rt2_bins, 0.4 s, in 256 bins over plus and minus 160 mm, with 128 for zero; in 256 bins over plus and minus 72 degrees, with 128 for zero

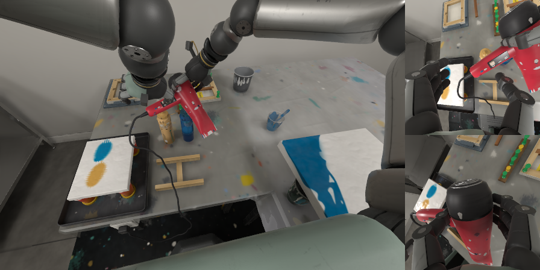R 644 -45 299, 33 50 -80, 54 -79 -28, 71, tips 0 -47 145, 23 41 146, 0 42 146, -23 42 147. L 541 69 351, 59 20 -78, -10 -94 -31, 89, tips 0 54 145, 23 -52 147, 0 -52 147, -23 -53 147. Base. Camera 130 -16 647, 62 -12 -78, -19 -98 0

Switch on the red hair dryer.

0 128 128 128 128 128 128 141 128 128 128 128 128 128 128 128 128 128 128 128 133 140 124 130 126 128 73 128 128 128 128 128 128 128 128 128 128 128 128 128 128 128
